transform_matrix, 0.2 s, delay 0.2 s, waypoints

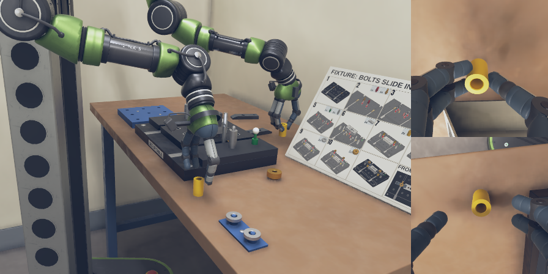R 292 -241 64, 0 0 -100, -41 91 0, 70, tips 0 -44 145, 12 43 147, -12 43 147. L 577 119 66, 1 0 -100, 91 42 1, 15, tips 0 16 145, 12 -16 146, -12 -16 147. Base. Camera 250 -1009 413, 6 94 -33, 100 -5 5
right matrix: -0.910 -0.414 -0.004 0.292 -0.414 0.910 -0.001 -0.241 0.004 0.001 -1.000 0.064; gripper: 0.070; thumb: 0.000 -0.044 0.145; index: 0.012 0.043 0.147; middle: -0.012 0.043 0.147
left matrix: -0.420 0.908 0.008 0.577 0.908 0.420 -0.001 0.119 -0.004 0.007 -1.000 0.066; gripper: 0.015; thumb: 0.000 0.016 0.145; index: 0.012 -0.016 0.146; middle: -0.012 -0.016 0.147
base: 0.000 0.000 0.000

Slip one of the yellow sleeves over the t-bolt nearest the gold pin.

right matrix: -0.907 -0.422 0.000 0.292 -0.422 0.907 -0.002 -0.241 0.001 -0.002 -1.000 0.064; gripper: 0.071; thumb: 0.000 -0.045 0.145
left matrix: -0.425 0.905 0.000 0.478 0.905 0.425 -0.001 0.133 -0.001 -0.001 -1.000 0.116; gripper: 0.000; thumb: 0.000 0.009 0.143; index: 0.012 -0.010 0.144; middle: -0.012 -0.008 0.144
base: 0.000 0.000 -0.001
